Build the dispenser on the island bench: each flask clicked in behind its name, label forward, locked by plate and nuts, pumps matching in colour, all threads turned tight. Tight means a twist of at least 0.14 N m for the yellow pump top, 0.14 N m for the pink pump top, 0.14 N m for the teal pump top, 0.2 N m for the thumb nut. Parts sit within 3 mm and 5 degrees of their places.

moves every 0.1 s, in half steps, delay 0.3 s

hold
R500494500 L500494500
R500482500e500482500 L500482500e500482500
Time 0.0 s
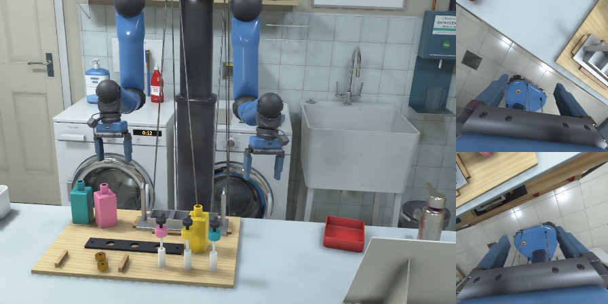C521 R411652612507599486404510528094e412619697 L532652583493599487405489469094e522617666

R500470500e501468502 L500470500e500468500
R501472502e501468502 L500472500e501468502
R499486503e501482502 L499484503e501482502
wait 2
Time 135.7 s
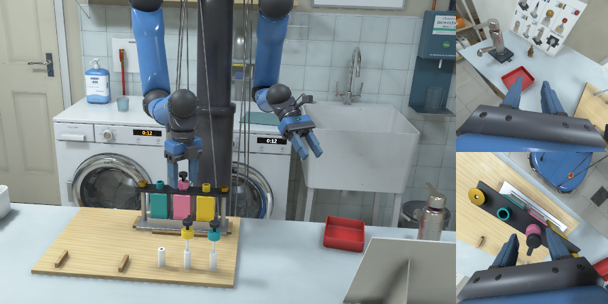C521 R474642548500600500568500573056e447604620 L566623561538557427411500454039e539607682

R500500500500388500500
R500500500500388500500
R500498500500386500500
R501498502500386500500
R499500503500386500500
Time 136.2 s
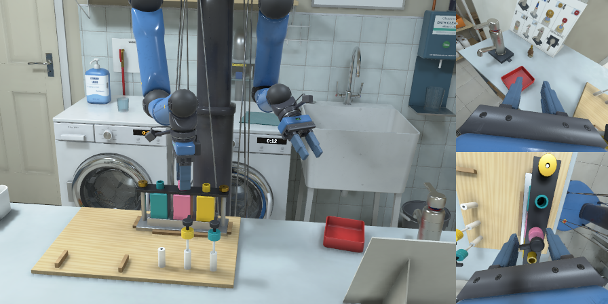C521 R474642548500600500467500594056e447604620 L566623561538557427411500454039e539607682

R498502505500388500500
R499502509499400498500
R500502511499416498500
R498500507500450500500
hold
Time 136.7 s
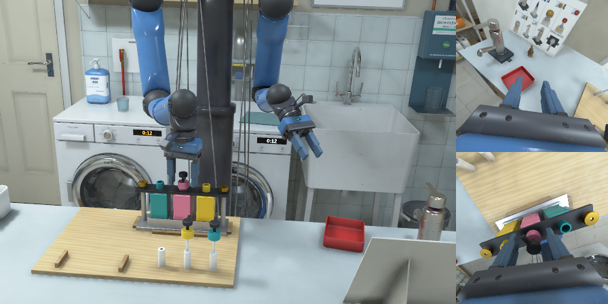C521 R474642548500600500401500517056e447604621 L566623561538557427411500454039e539607682

hold
R500500500
R500500500500500500460
R500500500500500500460
R500500500500500500460
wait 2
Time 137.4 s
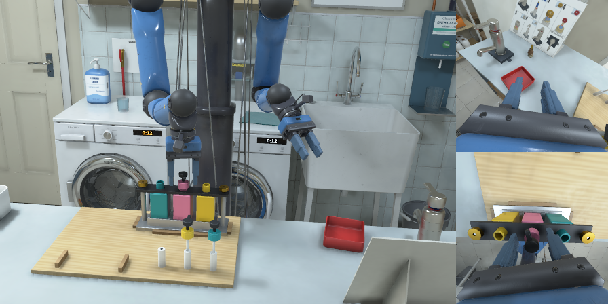C521 R473642550500600500401500486056e447605622 L566623561538557427411500454039e539607682

R500498500500500500460
R500498500500500500469
hold
R500500500500506500500
R500500500500532500500
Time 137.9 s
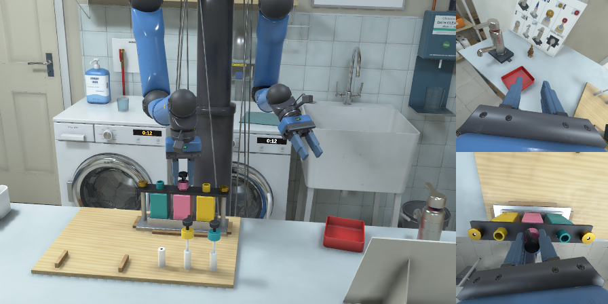C521 R474642550500600500401500486030e447605622 L566623561538557427411500454039e539607682

R500500500500562500500
R500500500500584500500
R500500500500596500500
R500500500500600500500
R500500500500600500500
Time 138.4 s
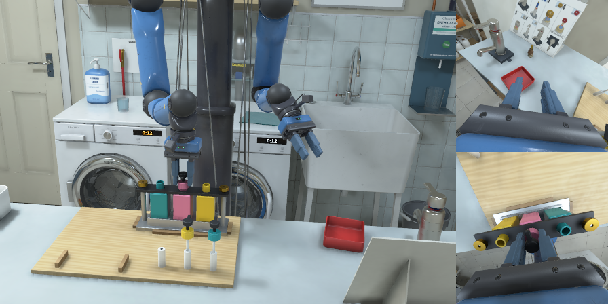C521 R474642550500600500402500519030e447605622 L566623561538557427411500454039e539607682

R500500500500600500500
R500500500500600500500
R500500500500602500500
R500500500500602500500
R500500500500600500500
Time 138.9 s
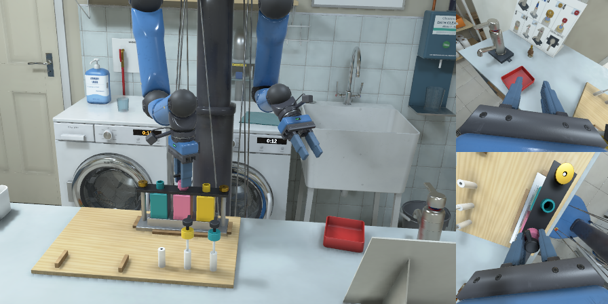C521 R473643550500600500458500591030e447605622 L566623561538557427411500454039e539607682

R500500500500600500500
R500500500500600500500
R500500500500602500500
R500500500500602500500
R500500500500598500500
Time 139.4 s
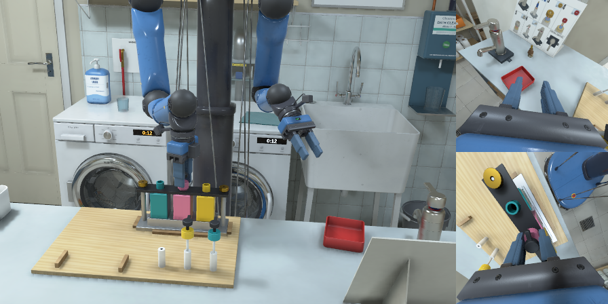C521 R473643550500600500550500586030e447605622 L566623561538557427411500454039e539607682

R500500500500590500500
R500500500500578500500
R500500500500558500500
R500500500500542500500
R500500500500536500500
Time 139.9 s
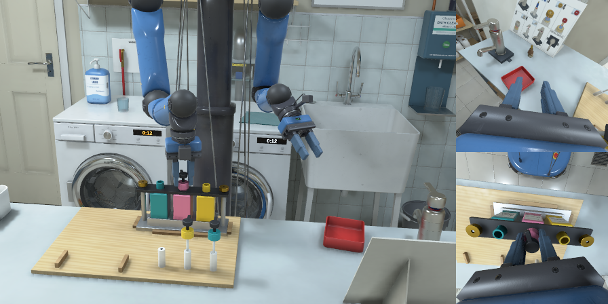C521 R474643550500600500599500514030e447605622 L566623561538557427411500454039e539607682

R500500500500534500500
R500500500500534500500
R500500500500532500500
R500500500500522500500
hold
